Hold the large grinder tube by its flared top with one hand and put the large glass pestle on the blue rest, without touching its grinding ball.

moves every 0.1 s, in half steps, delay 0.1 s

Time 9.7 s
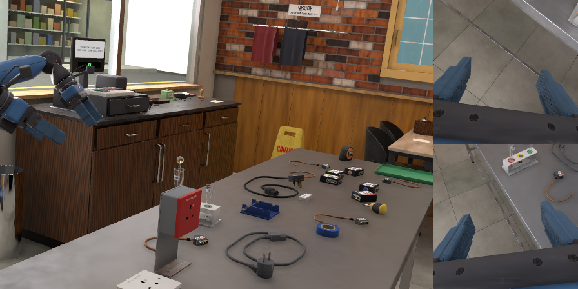C511 R409565552566556550566490426094e292546524 L409574667566575500502498400094e304546625

hold
B501501499
B505504498
B509509496
B514513493
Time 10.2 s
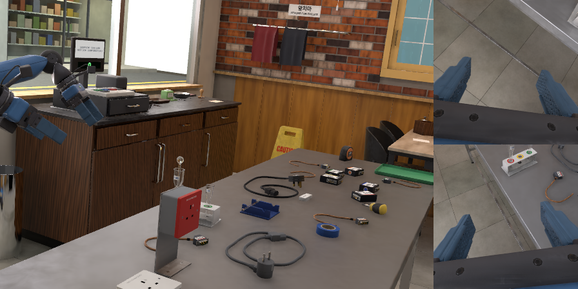C511 R410565552566556550566489425094e294546525 L411574667566575499501498400094e307546626

B519517490
B523521489
B526525487
B530527485
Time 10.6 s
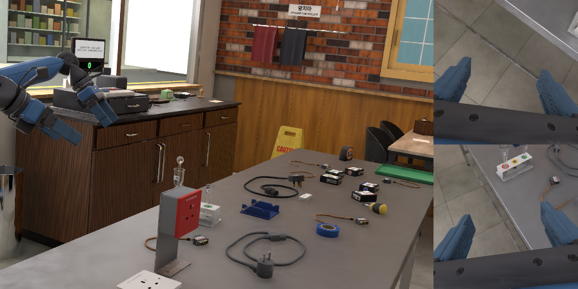C511 R421565554568556548563490423094e303546531 L426574669566575497497498400094e320546632

B533530483
B536532483
B538534481
B539535480
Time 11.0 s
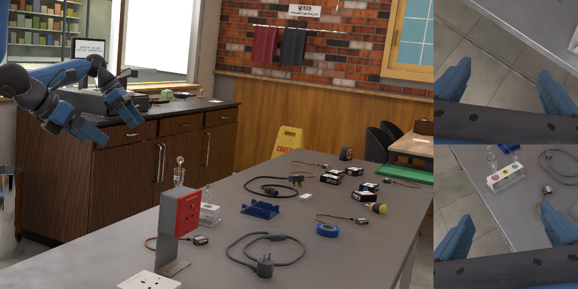C511 R438565557570556544559489420094e319546540 L449574671566575493492498400094e341546640

B540537480
B541537480
B541537480
B541537480
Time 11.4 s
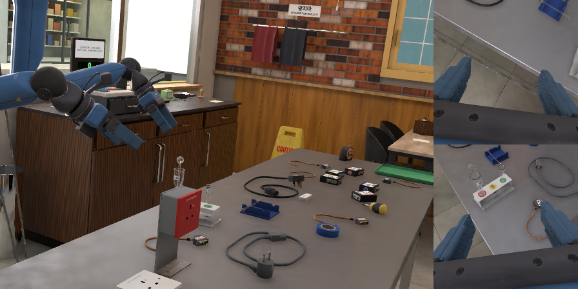C511 R458565559573556539554489416094e338546549 L476574672565575489486498401094e366546647

B540536480
B538533481
B535532483
B532530484
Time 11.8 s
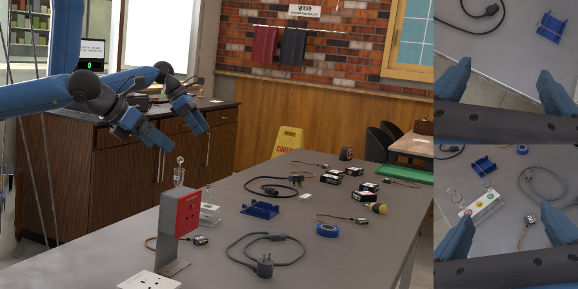C511 R477565559575556535549490413094e356546556 L502575671564575486480498402094e390546653

B529527485
B526523487
B522520489
B518517491
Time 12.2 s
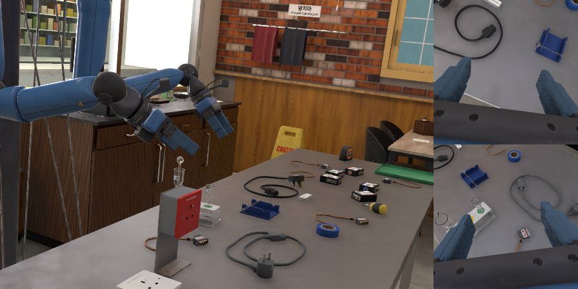C511 R489565559576556532545490411094e369546561 L519575670564575483476498403094e406546656

B513513493
B509508496
hold
hold
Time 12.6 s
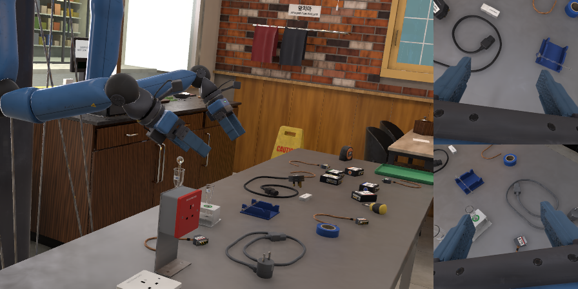C511 R494565559576557531544490411094e373546562 L525575669563575482475498403094e412546657

hold
hold
hold
hold
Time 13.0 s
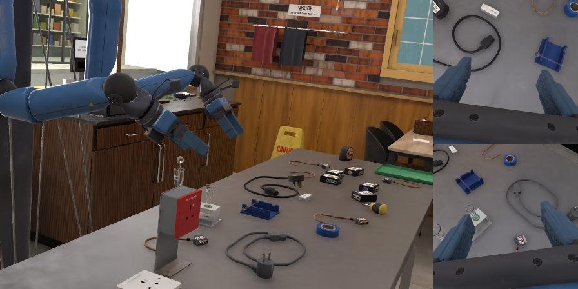C511 R493565558577556531544489411094e373546562 L524574669564575482475498403094e412546657

R496506508502498499500 L494502489497508499500
R490510514503498497500 L483500476494516496500
R481514519505496496500 L473500465491522493500
R477516525506494494500 L470500462490524491500
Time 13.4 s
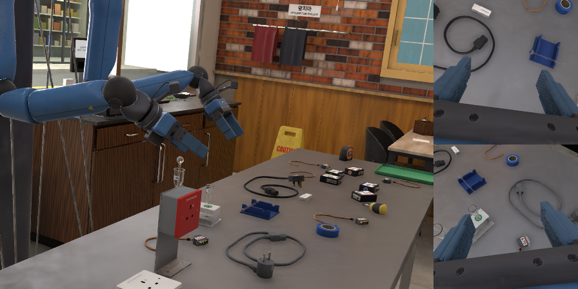C511 R492567561577554534545491411094e370547563 L521575664563572472465495407094e409546656

R476520528506494494500 L479500478494516494500
R480520526507494495500
R487512517505496496500
hold
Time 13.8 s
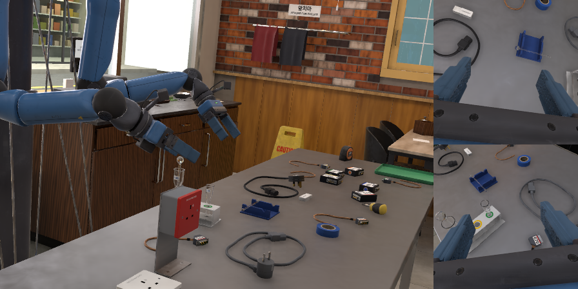C511 R487571566578549539548493413094e365547565 L519575662563570466458494410094e407546655

L502500499
hold
hold
hold
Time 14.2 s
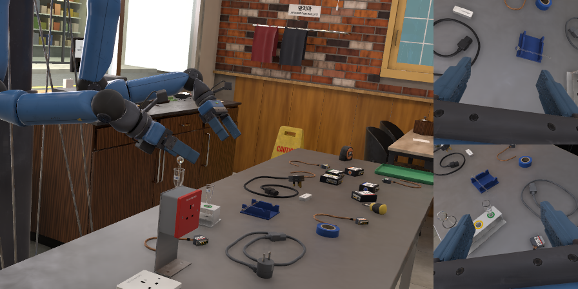C511 R487571566578549539548493413094e365547565 L519575661563570466458494409094e407546655

hold
L498498501
hold
R500500500
hold
L500500500
R499502503 L497504492500504500500
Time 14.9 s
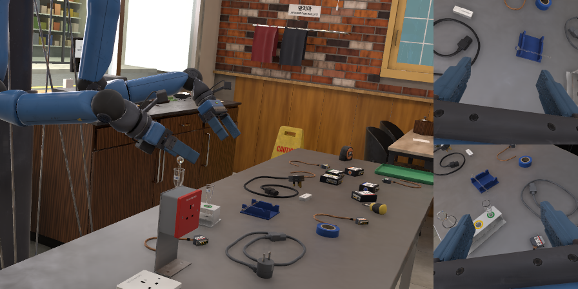C511 R487571566578549539548493413094e365547565 L519575662563570466458494409094e407546655

R496504508502498499500 L493508481499510503500
R491508512504496499500 L489512470497518503500
R486510515503496497500 L485516458496526501500
R485512518505496496500 L481518452494530502500
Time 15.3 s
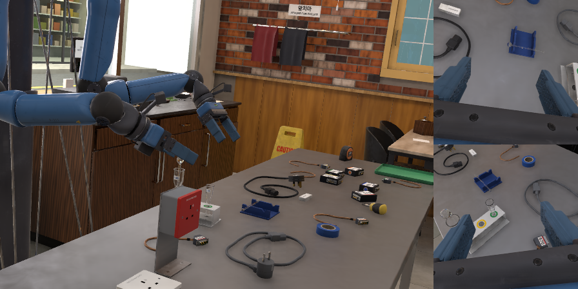C511 R486573569577548542550494414094e363546565 L516577655557570457447492416094e408546655

R483514519505496496500 L476518449492532503500
R481516519505496496500 L474516450492534501500
R481514519505496496500 L474514450492534501500
R481514519505496496500 L472510450491534499500
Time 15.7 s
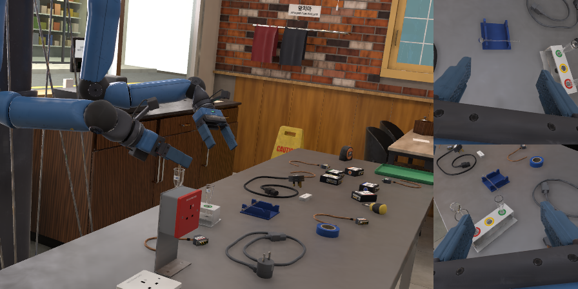C511 R482576573577544546553495415094e359546566 L511581644543567440428486432094e409546656

R481516519505496496500 L470506451490534497500
R481514519504494494500 L469504454489534498500
R481514519506494494500 L468502456488532496500
R481516519507496495500 L468500458487532494500
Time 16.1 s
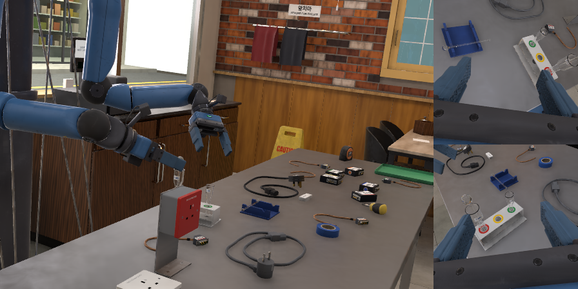C511 R478579577577539550556497417094e355546567 L504582633528561426413484454094e410546657

R484514520505496496500 L467498461487532494500
R482514521505496496462 L466496463485532495460
R482514521505494496500 L467496465485530493460
R485516522505494496500 L467492467484530491460
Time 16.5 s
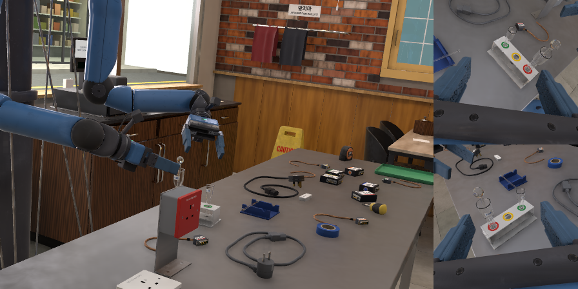C511 R474583582577534554559498419094e353545567 L497582625512551415403486478085e412546657

R487516524505496496500 L466490470482530491460
R487514524505496496500 L465488472482528490473
R489514523505496496500 L466486476481526488500
R491514522505496496500 L469486479482524490500
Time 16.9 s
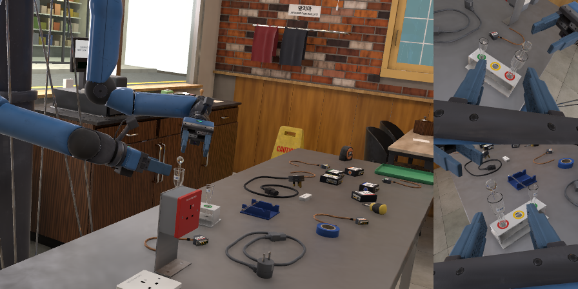C511 R471586587576530558561499421056e352545567 L489579619496539408400492501044e413546658

R491512522505496496500 L473488482482522491500
R494508519503496497500 L476490485485518493500
R496506514 L482492490489514493500
R499504509502498499500 L490494495492508496500
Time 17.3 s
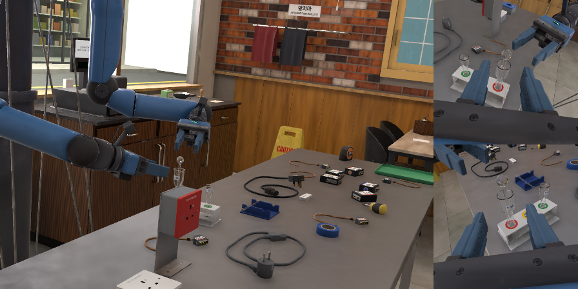C511 R470588591575527561563500422056e352545566 L484577615485529405401499516044e415547658

L496496499
hold
L500500500
hold
R505502502 L500502494
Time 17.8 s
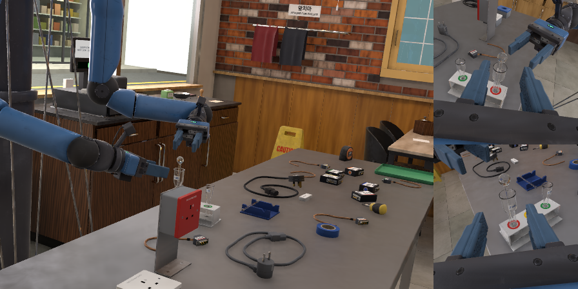C511 R470589592575526561563500423056e352545566 L483577615484527405401500516044e415547658

R516508509 L502508482
R527512516 L503514471
R533514520 L500516464
R534516524 L498516458
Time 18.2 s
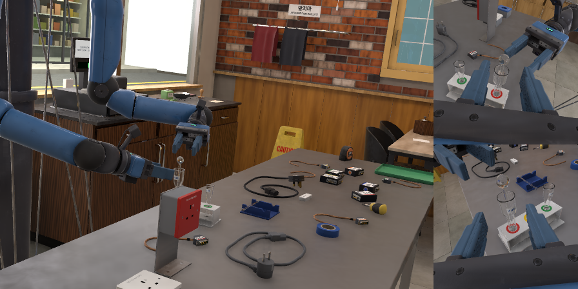C511 R475591595575526561563500423056e357546565 L483579610484527405401500517044e415547659

R535514528 L496514457
R533512527499500498490 L495512461501500497491
R527510522 L494510466
R521508518 L495508472500500500500
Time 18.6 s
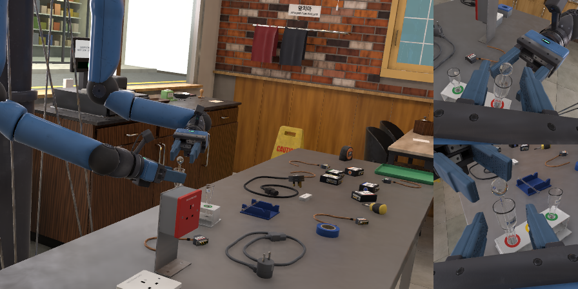C511 R482594600575526561563500423056e364547564 L483582602484528405401501517043e414547659

R518504515 L495506480
R512502509501500502480 L498504488500500500480
R506502504 L497502492
L499500496
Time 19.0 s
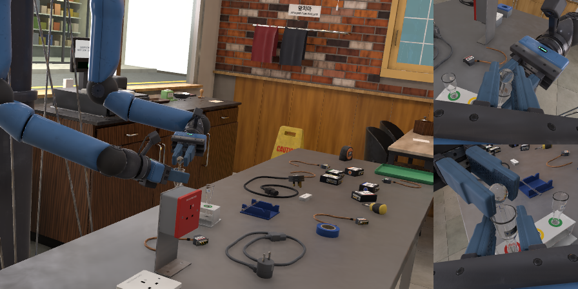C511 R485595603575526561563500423029e369547564 L482583597484528405401501517019e414546659

hold
hold
L500492500
L500484500
L500474500
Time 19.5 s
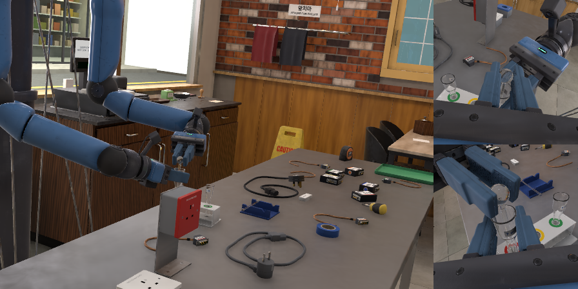C511 R485595603575526561563500423029e369547564 L482582597484528405401501517018e414546659

L500464500
L500456500
L500448500
L500442500
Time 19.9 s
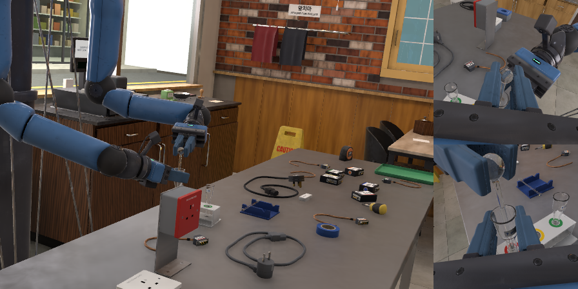C511 R485595603575526561563500423029e369547564 L482574597484528405401500517018e412546660

L500440500
L500438500
L500438500
L500436500
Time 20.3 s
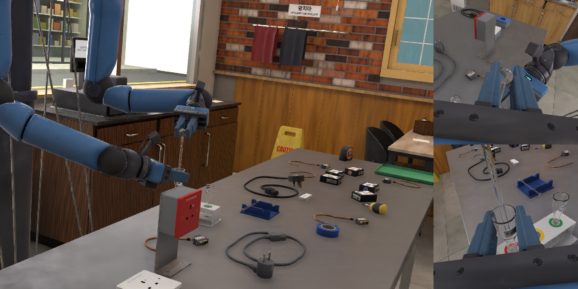C511 R485595603575526561563500423029e369547564 L482560597484528405401501517018e412546660

L502436499
L509448501506502498500
L520464502513502495500
L533490503522502490500
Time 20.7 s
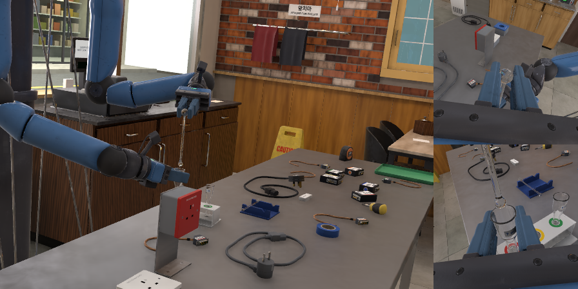C511 R485595603575526561563500423029e369547564 L483548598484532407402501518018e416547659

L544514504529502486500
L548530504531502485500
L548536504533502486500
L549540506533502486500
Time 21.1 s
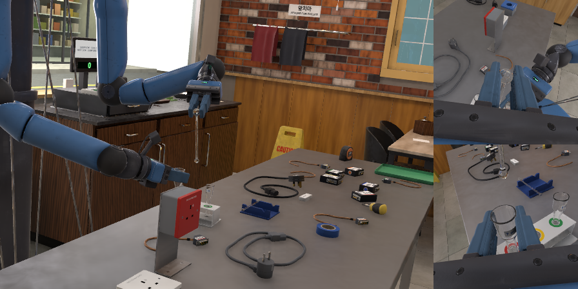C511 R485595603575526561563500423029e369547564 L492552598486552416402507520018e427546658

L549542506533502484500
L546544505533504484500
L546546505533504486500
L547548507535502486500
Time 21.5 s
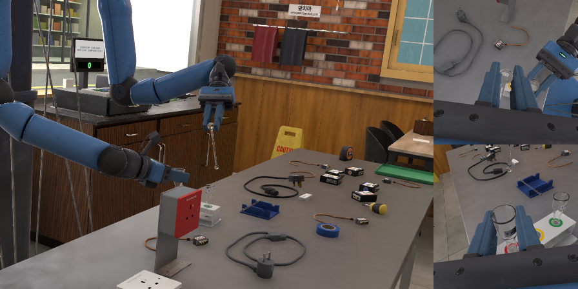C511 R485595603575526561563500423029e369547564 L503561599491572432404512525018e436545655

L547548507535502484500
L547550507533502484500
L547550507533502484500
L547550507533502484500
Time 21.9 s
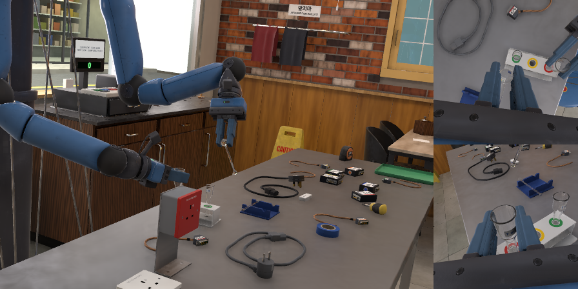C511 R485595603575526561563500423029e369547564 L513573601499588452406516531018e442543651

L547552507533502484500
L546554505533502484500
L546556505533502484500
L547556507533502484500
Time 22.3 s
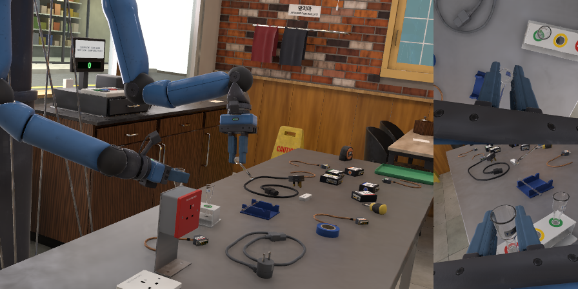C511 R485595603575526561563500423029e369547564 L524585602509597476409518537018e447541647

L549558506533502484500
L547562507533502484500
L547562507531504485500
L542556504527502486500
